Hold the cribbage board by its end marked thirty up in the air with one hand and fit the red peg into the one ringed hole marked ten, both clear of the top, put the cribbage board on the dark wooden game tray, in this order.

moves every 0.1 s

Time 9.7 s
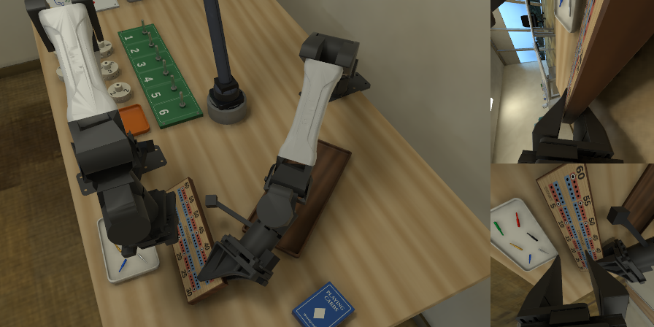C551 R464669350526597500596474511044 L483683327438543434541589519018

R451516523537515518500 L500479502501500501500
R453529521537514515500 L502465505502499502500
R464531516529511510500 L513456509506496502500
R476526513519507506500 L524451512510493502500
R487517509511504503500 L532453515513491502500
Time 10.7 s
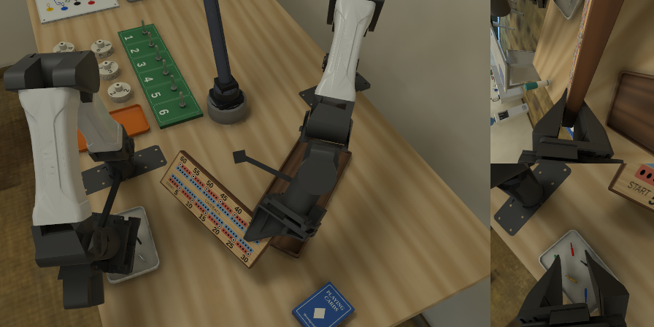C551 R444682360510587548598499482044 L505669341454572448540569560018

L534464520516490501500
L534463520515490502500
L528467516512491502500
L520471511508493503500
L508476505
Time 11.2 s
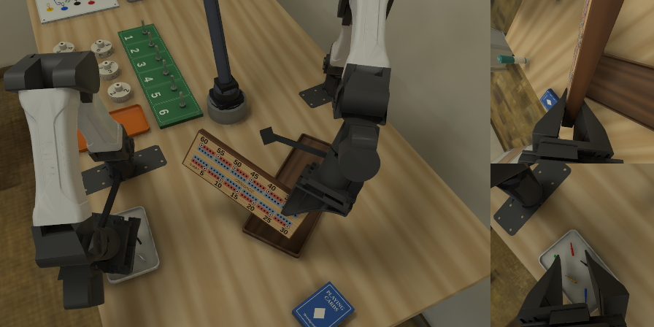C551 R444682360510587549598499482044 L523662352465588467531544584018

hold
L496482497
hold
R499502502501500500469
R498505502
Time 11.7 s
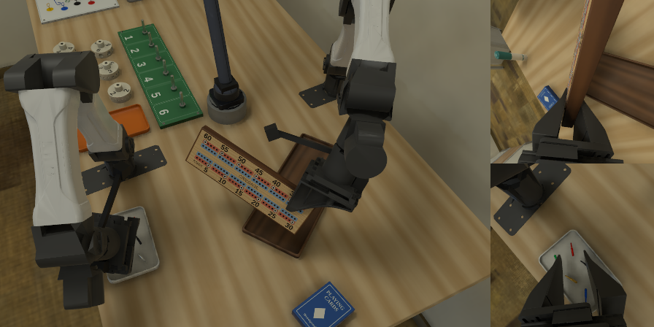C551 R444682360510587549598499482029 L524661353465588468531543585018

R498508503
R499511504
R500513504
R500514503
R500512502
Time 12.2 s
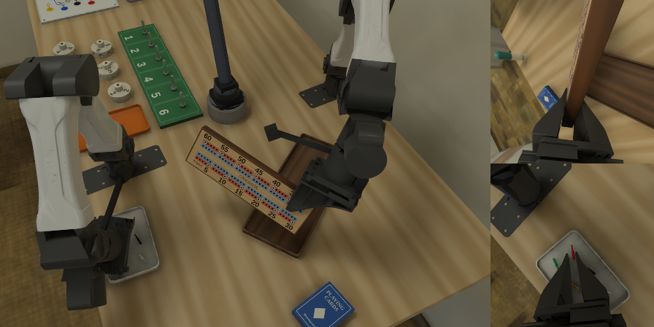C551 R444686361510587549598499482013 L524661353465588468531543585018

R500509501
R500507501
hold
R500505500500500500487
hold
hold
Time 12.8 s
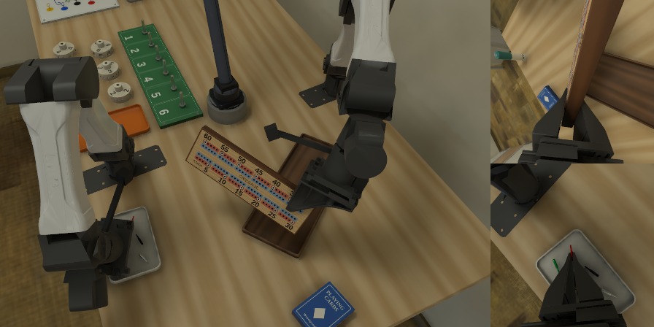C551 R443688361510587549598499482003 L524661353465588468531543585018

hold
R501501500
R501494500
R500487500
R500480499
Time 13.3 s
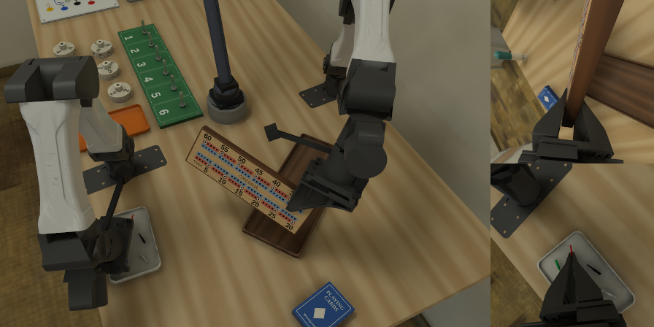C551 R443686362510586550598499482003 L524661353465588468531543585018

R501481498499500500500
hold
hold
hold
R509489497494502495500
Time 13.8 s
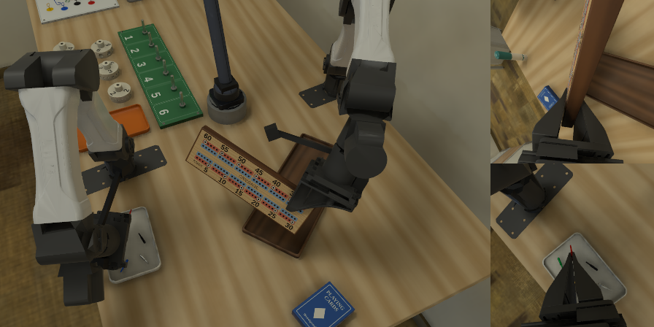C551 R444682362510586550598499482003 L524661353465588468531543585018

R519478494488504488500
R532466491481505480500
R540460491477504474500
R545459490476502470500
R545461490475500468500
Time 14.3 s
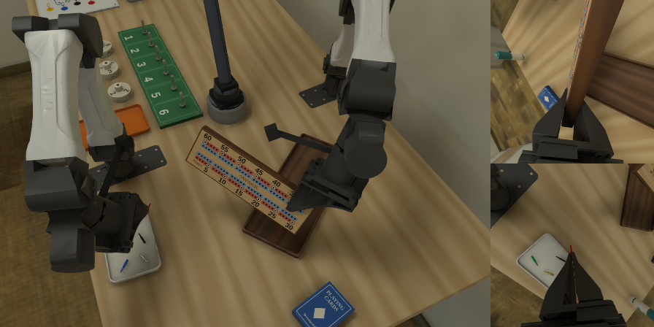C551 R458667357540589522591463481003 L524661353465588468531543585018

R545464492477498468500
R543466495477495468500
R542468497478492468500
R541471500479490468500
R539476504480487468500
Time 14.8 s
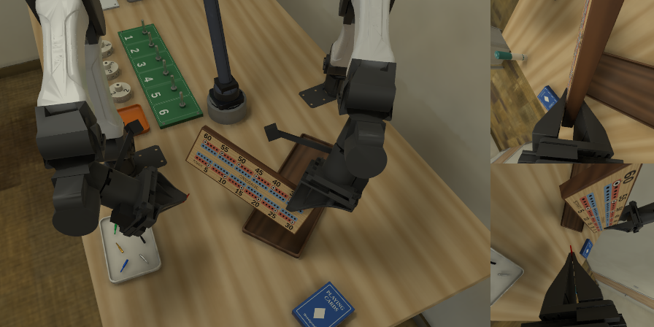C551 R478652354580560499560421510003 L524661353465588468531543585018

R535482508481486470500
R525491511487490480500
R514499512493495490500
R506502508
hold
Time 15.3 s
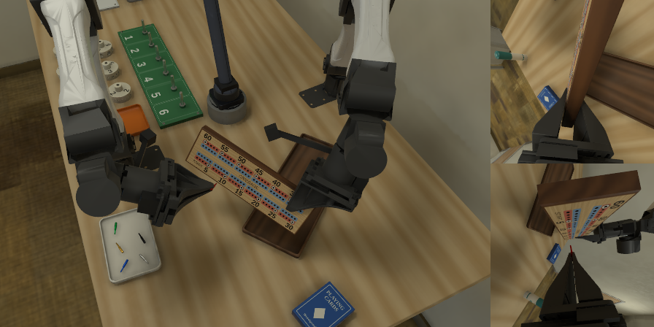C551 R488649358593536501533412533003 L524661353465588468531543585018

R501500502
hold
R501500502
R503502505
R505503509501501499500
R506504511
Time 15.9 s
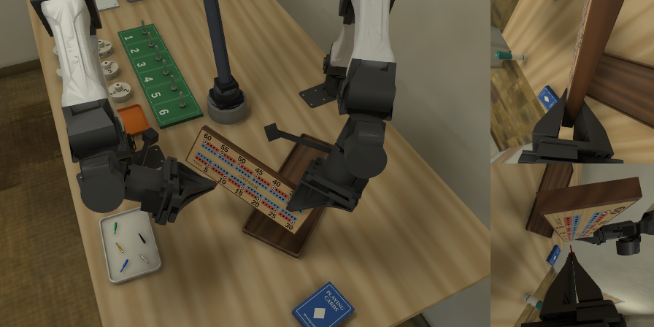C551 R489649360594535501533411532003 L524661353465588468531543585018

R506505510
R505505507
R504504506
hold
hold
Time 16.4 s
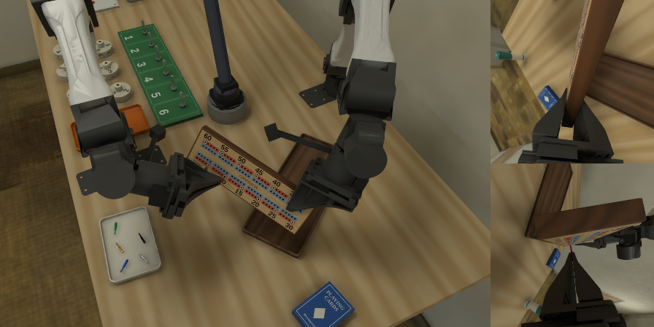C551 R491651363594535501532411532003 L524661353465588468531543585018

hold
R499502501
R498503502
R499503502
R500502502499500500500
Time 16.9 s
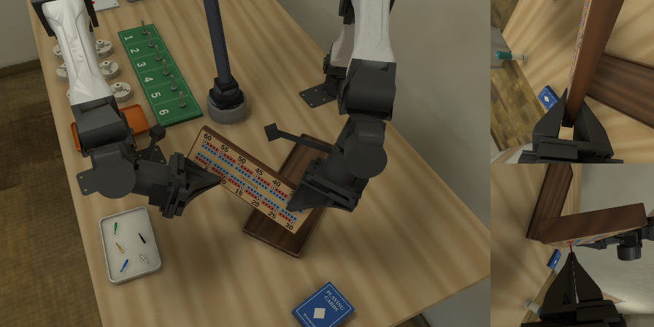C551 R491651363594535501533411532003 L524661353465588468531543585018

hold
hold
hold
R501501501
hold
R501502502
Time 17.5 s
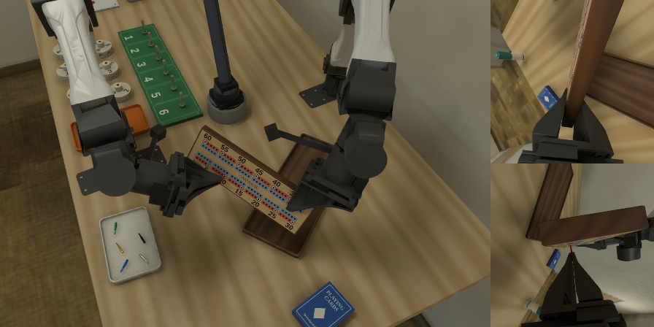C551 R491651364594535501532411533003 L524661353465588468531543585018

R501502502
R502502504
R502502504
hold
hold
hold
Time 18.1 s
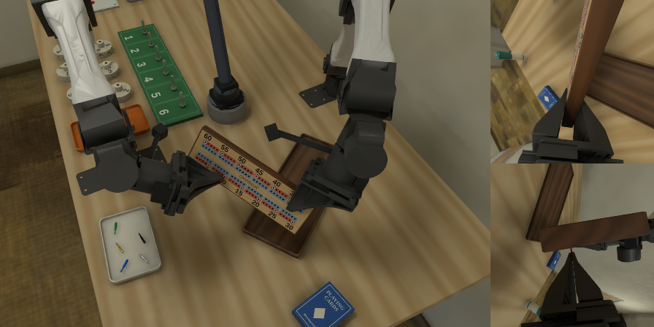C551 R492652365594535500533411533003 L524661353465588468531543585018

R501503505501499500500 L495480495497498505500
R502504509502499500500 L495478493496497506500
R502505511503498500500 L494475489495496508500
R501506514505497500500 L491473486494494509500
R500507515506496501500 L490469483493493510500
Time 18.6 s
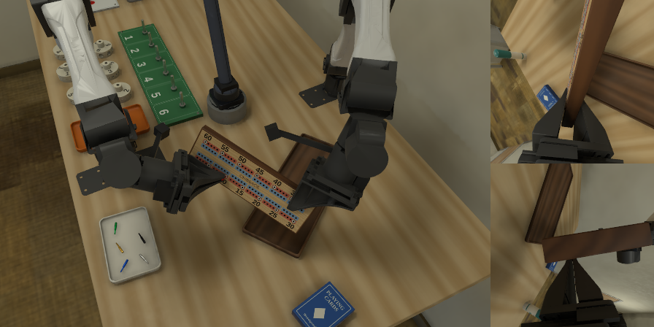C551 R493652366594534501531411533003 L524660353466589469529542586018

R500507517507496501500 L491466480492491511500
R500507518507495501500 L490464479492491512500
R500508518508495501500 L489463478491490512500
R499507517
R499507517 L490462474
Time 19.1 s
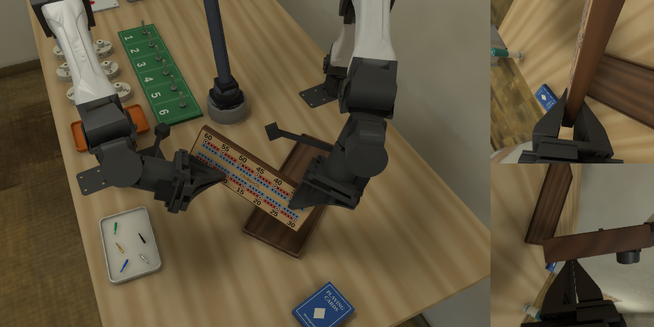C551 R493653367594533501531411533003 L525660354466589470529540587018

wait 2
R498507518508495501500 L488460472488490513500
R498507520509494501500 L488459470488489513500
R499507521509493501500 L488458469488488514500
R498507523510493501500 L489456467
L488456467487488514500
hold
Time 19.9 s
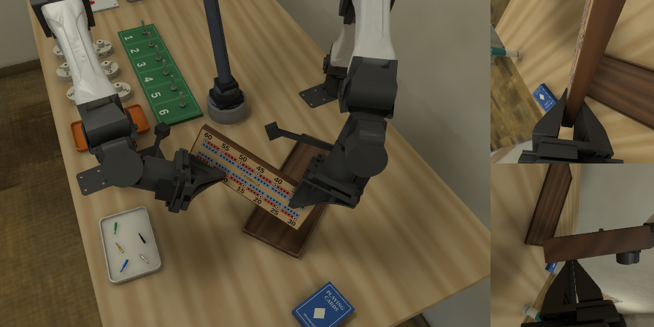C551 R493653367594533502531411533003 L525660355467590471528539588018

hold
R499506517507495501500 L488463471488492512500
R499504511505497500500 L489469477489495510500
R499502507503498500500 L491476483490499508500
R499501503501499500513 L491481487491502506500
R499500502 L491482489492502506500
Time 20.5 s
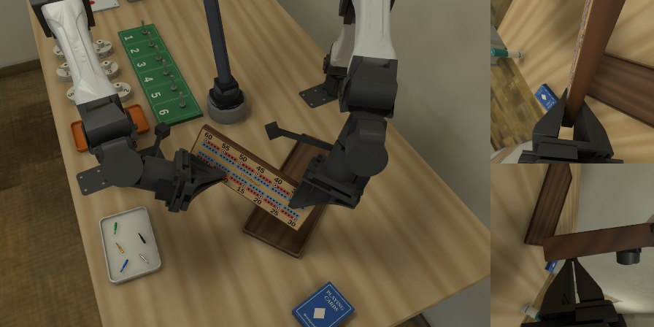C551 R493652367594533501531411533015 L525660355467590471531540586018

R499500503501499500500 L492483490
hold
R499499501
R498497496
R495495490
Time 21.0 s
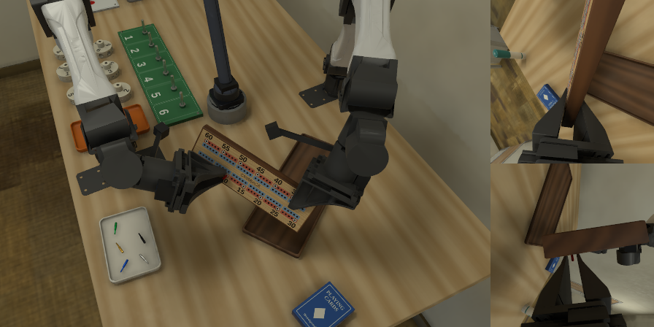C551 R492652366594533502531411533016 L525660354467589469531541586018

R487491479
R478489470 L492485494496500506500
R468488465 L491486497495505506500
R463489464 L490488501493511506500
R466490470 L488491505491519505500
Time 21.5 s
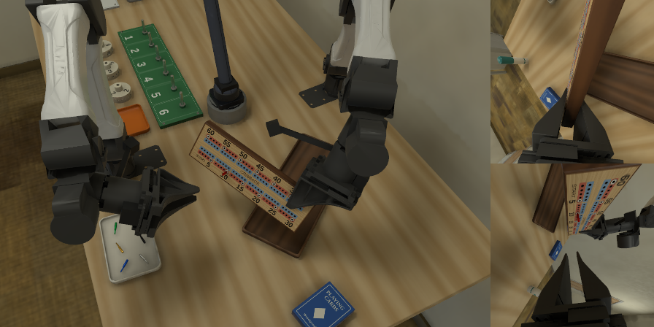C551 R480648352594534502531411533016 L524660354463588469538545581018

R475491478 L489495509491524504500
R486494488 L490497512491527503500
R494496494 L490499513491528503500
L490500513492528503500
L491499512492527503500
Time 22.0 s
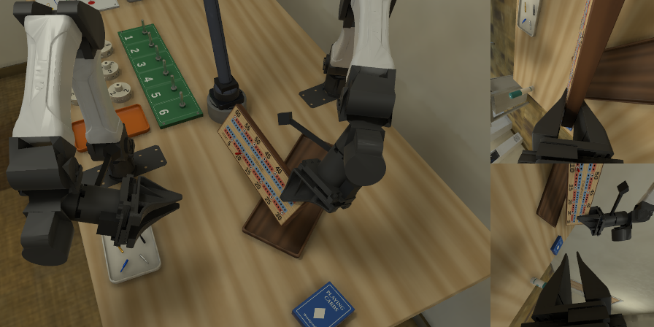C551 R475647348594534503531411533016 L522663360453585477568552551018

L491498513492527503500
L490498514492527503500
L490499514493528503500
L490500514494528503500
L491501513496528503500
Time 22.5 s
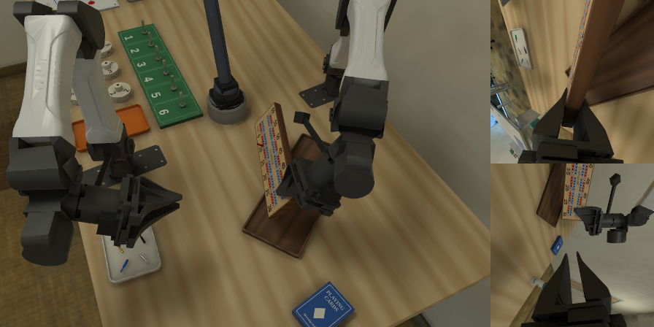C551 R475647348594534503531411533016 L520666366447584490583554510018

L492502513497527503500
L494504510498528503500
L495505509499526503500
L496503507501521503500
L496501507502515503500
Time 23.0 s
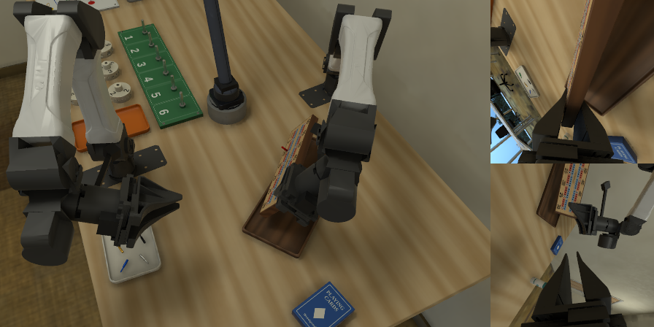C551 R475647348594534503531411533016 L519671368446584508580554473018

L496497505502508503500
L496495505502503502500
L496494505
L496494505503500502500
hold
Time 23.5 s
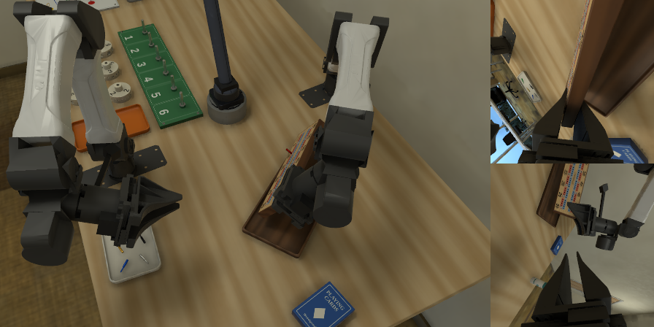C551 R475647348594534503531411533016 L519672368446584511578554468018

hold
L496497508505501503500
L496500510506502504500
L495505511507503505500
L496506510507503504500
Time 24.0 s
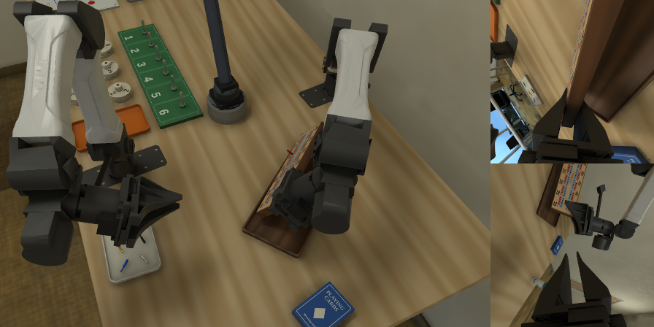C551 R475647348594534503531411533016 L519674369444582516575557466018

L497508509506502503500
L498508506504501502500
L498505504
L498502504503500501500
L499500504
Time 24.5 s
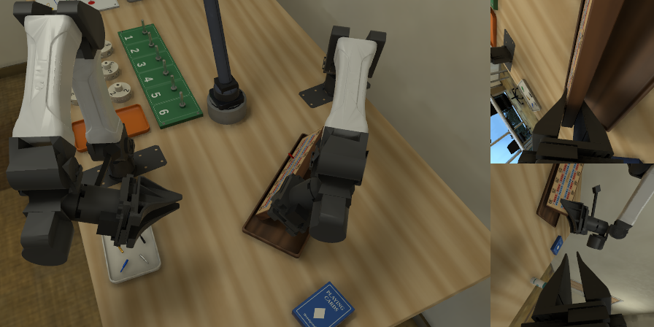C551 R475647348594534503531411533016 L519678370444581518573558465018

L500500503
hold
hold
L500501502502500503500
L499502502503500504510
